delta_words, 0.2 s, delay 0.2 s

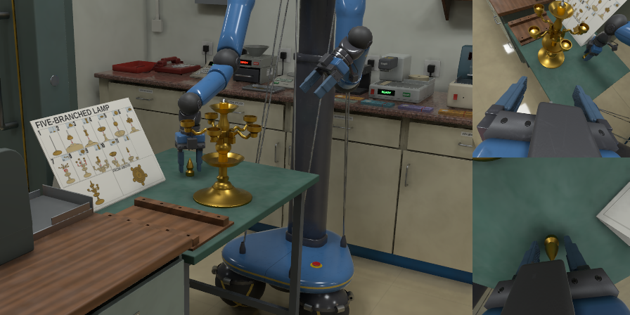R -146 644 2043, 0 100 0, -96 0 -27, 51. L 241 348 1926, -67 71 -24, -33 1 94, 94. Base. Camera 673, 1 28 96, 100 -2 0

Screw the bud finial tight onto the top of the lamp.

R down 13 tipaway 0 L right 0 B500500500
